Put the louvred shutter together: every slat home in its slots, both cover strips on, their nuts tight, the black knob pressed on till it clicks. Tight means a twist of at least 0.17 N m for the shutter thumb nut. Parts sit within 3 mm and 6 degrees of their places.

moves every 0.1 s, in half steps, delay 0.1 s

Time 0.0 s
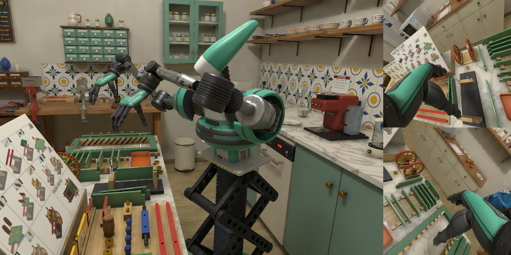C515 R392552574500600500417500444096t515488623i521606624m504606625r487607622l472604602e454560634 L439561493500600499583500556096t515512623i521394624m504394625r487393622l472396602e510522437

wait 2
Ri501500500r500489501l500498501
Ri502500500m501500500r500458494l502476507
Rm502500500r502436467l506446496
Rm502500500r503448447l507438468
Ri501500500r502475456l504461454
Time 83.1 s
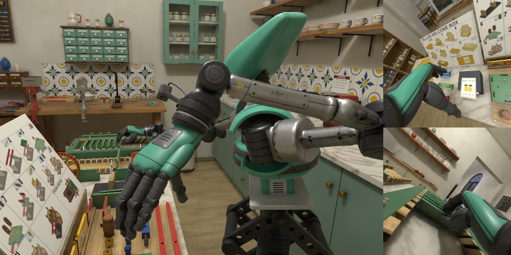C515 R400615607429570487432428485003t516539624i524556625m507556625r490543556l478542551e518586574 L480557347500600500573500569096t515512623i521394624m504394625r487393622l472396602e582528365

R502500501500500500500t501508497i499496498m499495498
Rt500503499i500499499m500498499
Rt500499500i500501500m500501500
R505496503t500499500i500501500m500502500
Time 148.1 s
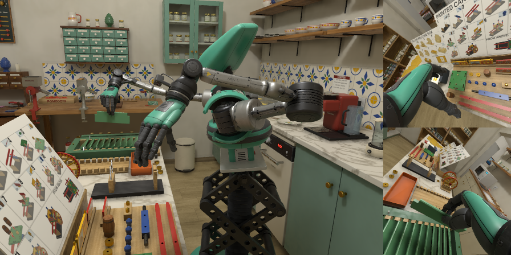C515 R397570599498598482486482403002t515539624i524556626m507556625r490543556l478541551e477551633 L471557416500600500568500574096t515512623i521394624m504394625r487393622l472396602e572528440

B483449440
B485454446
B488460453
R499498497 B490467461
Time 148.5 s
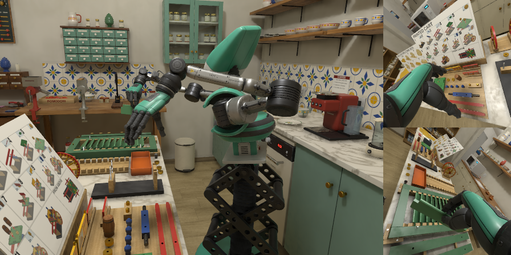C515 R418570643495598483470482406002t515539624i524556626m507556625r490543556l478541551e502551664 L460557450500600500579500561096t515512623i521394624m504394625r487393622l472396602e563528457

B493474470
B495483480
B498492491
Rt502513496
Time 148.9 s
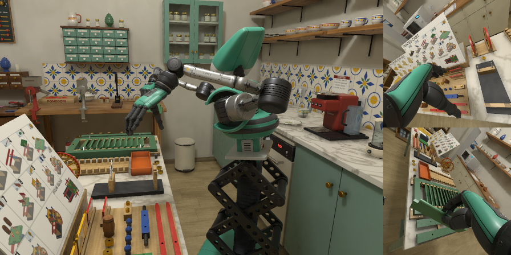C515 R432570665493598483462482409002t515539624i524556626m507556625r490543556l478541551e517551678 L457557469500600500584501554096t515512623i521394624m504394625r487393622l472396602e560528466

hold
hold
hold
hold
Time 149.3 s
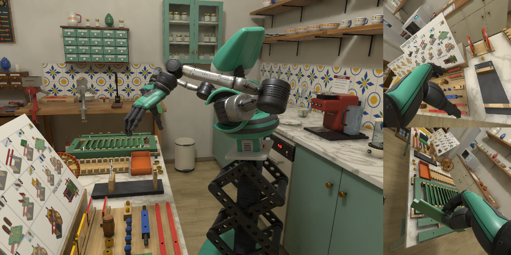C515 R432570665493598484462483409003t515538625i524556626m507556625r490543556l478541551e518551678 L456557469500600500585500553096t515512623i521394624m504394625r487393622l472396602e560528467

hold
hold
hold
hold
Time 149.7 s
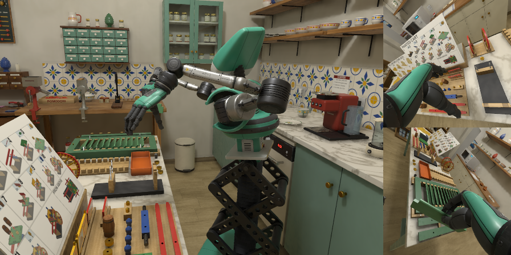C515 R432570665493598484462482409003t515538625i524556626m507556625r490543556l478541551e518551678 L457557469500600500585500553096t515512623i521394624m504394625r487393622l472396602e560528467

hold
R505506489498508503500
R509514473495516509500
R515524460491524511500
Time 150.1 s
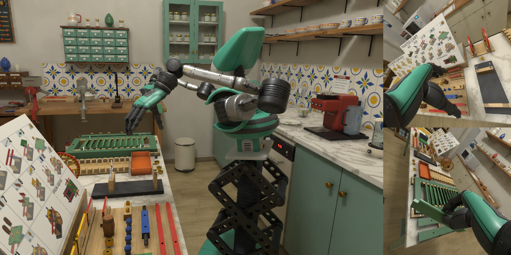C515 R432570664492598484460482410002t515538625i524556626m507556625r490543556l478541551e519552679 L456557469500600500585500553096t515512623i521394624m504394625r487393622l472396602e560528467

R517526452489526514500
R519530446488530516500
R518532443488532516500
R519532441488532516500
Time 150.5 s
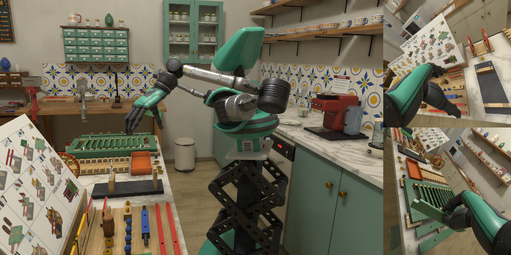C515 R435575656480596481447473420002t515538625i524556626m507556625r490543556l478541551e531566689 L457557469500600500585500553096t515512623i521394624m504394625r487393622l472396602e560528467

R519530441487532518500
R519532441487532518500
R519532441487532518500
R518532440488532516500
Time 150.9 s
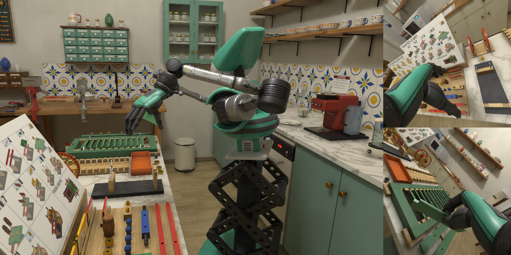C515 R438582644464591480434460436002t515538625i524556626m507556625r490543556l478541551e544576694 L456557469500600500585500553096t515512623i521394624m504394625r487393622l472396602e560528467

R518532440488532516500
R519532439488532516500
R519534439487532518500
R516530439489532519500
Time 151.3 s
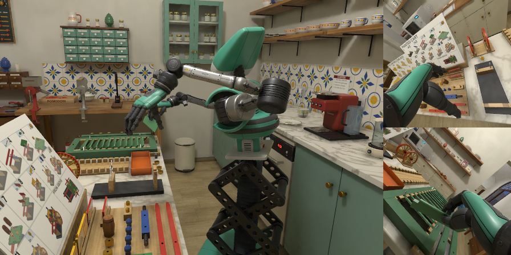C515 R441588632450585482428448455002t515538625i524556626m507556625r490543556l478541551e551583694 L456557469500600500585500553096t515512623i521394624m504394625r487393622l472396602e560528467

R515532441490532517500
R513536447490530517500
R511544455491528515500
R508546472495520509500
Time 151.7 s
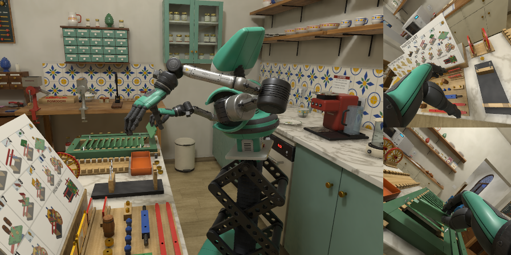C515 R443593622438578487427437473003t515538625i524556626m507556625r490543556l478541551e554601683 L457557469500600500585500553096t515512623i521394624m504394625r487393622l472396602e560528467

R503546488498510503500
R499530497
hold
R500500500
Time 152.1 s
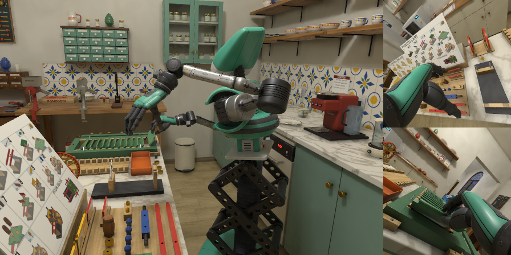C515 R445603617433574491428432484003t515538625i524556626m507556625r490543556l478541551e559610674 L457557469500600500585500553096t515512623i521394624m504394625r487393622l472396602e560528467

hold
hold
R497498501494500506500
R496500500491500511500
R497506501
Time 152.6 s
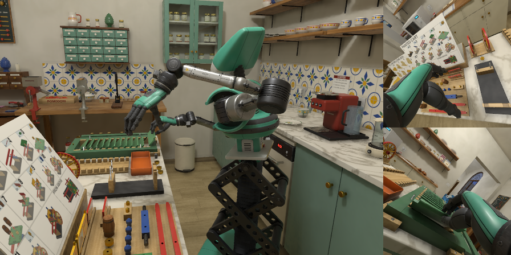C515 R444602617432573490429431484002t515538625i524556626m507556625r490543556l478541551e559611674 L457557469500600500585500553096t515512623i521394624m504394625r487393622l472396602e560528467

R500510500500500504500
R501510498503500502500
R499510497503500502500
R499508495503502502500
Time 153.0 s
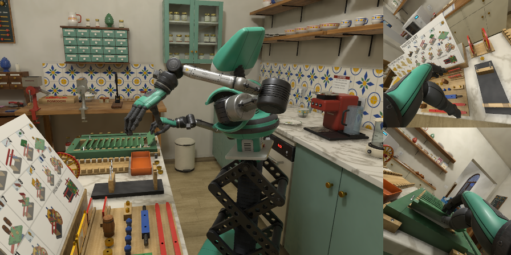C515 R444604616429569489432428485002t515538625i524556626m507556625r490543556l478541551e562612672 L457557469500600500585500553096t515512623i521394624m504394625r487393622l472396602e560528467

R497508493504504500500
R499506490
R501504491502502501500
R500504496497502501500
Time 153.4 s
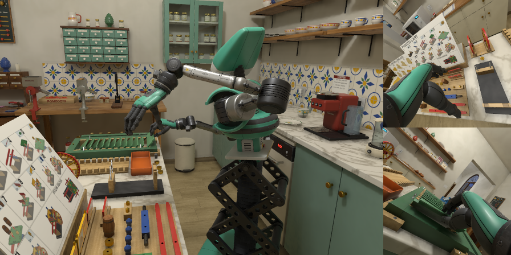C515 R443606615428569492432428485002t515538625i524556626m507556625r490543556l478541551e562614669 L457557469500600500585500553096t515512623i521394624m504394625r487393622l472396602e560528467

R500504500494502499500
R499504502492500498500
R498506503492500498500
R493508503494498499500
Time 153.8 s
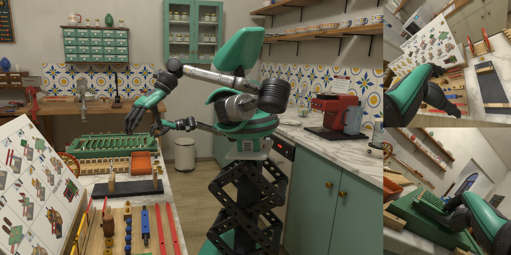C515 R443607615429569491432428488002t515538625i524556626m507556625r490543556l478541551e562615668 L457557469500600500585500553096t515512623i521394624m504394625r487393622l472396602e560528467

R491508504496496500500
R492508505496496502500
R493510503496496502500
R495510501497498501500
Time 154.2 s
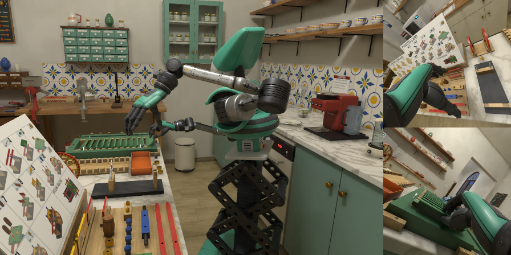C515 R442608615429569487432428489002t515538625i524555626m507556625r490543556l478541551e562614669 L456557469500600500585500553096t515512623i521394624m504394625r487393622l472396602e560528467

R495506501499500497500
R497504501500500496500
hold
R500500500
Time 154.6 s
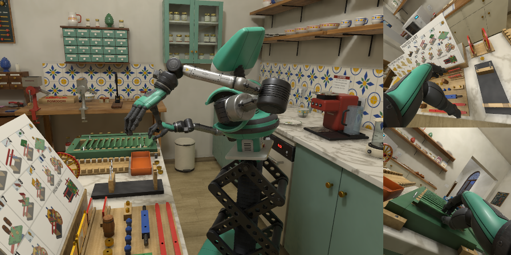C515 R441610615430570485431428489002t515538625i524555626m507556625r490543556l478541551e562614669 L457557469500600500585500553096t515512623i521394624m504394625r487393622l472396602e560528467

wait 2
Rt501507498i499497499m500497499
R502498501t501500500i500499500m500499500
Rt500499500i500501500m500501500
R506494501t500499500i500502500m500502500
